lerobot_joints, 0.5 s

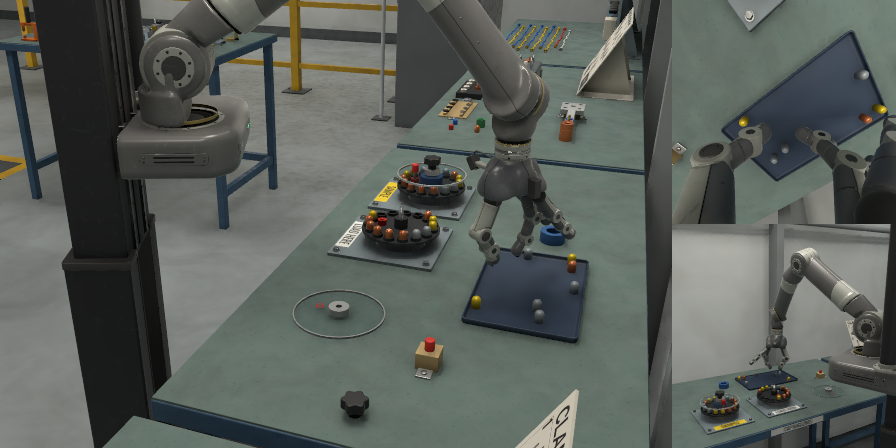R joints -3 47 -24 95 17 49 -79, 634 -140 94, 4 3 -100, 87 48 5, 32, tips 0 -29 176, 30 124 157, 0 26 178, -30 121 160. Torso joints 873. Base. Camera 316 -1314 666, 1 91 -41, 100 -2 0
{"j1.pos": -2.8, "j2.pos": 47.3, "j3.pos": -23.9, "j4.pos": 95.5, "j5.pos": 17.3, "j6.pos": 49.0, "j7.pos": -78.6, "grip.pos": 21, "thumb_x.pos": 0.0, "thumb_y.pos": -28.7, "thumb_z.pos": 176.1, "index_x.pos": 30.3, "index_y.pos": 124.5, "index_z.pos": 157.1, "middle_x.pos": 0.0, "middle_y.pos": 26.1, "middle_z.pos": 177.9, "ring_x.pos": -30.3, "ring_y.pos": 121.4, "ring_z.pos": 160.0, "t1.pos": 873.2, "forward.pos": 0.0, "left.pos": 0.0, "turn_left.pos": 0.0}

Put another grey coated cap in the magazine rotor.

{"j1.pos": 6.5, "j2.pos": 56.1, "j3.pos": -23.9, "j4.pos": 80.7, "j5.pos": 15.6, "j6.pos": 55.3, "j7.pos": -80.0, "grip.pos": 21, "thumb_x.pos": 0.0, "thumb_y.pos": -29.4, "thumb_z.pos": 176.1, "index_x.pos": 30.3, "index_y.pos": 125.4, "index_z.pos": 156.9, "middle_x.pos": 0.0, "middle_y.pos": 26.4, "middle_z.pos": 178.0, "ring_x.pos": -30.3, "ring_y.pos": 124.9, "ring_z.pos": 156.5, "t1.pos": 873.2, "forward.pos": 0.0, "left.pos": 0.0, "turn_left.pos": 0.0}
